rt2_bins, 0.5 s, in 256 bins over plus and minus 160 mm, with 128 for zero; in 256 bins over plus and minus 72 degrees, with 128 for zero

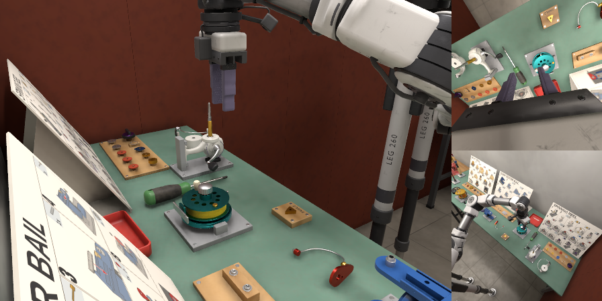R 601 -324 215, 0 0 -100, 43 90 0, 45. Base. Camera 1056 113 377, -67 -64 -38, -68 73 -2

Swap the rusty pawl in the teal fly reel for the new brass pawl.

0 181 144 85 128 128 112 150 128 128 128
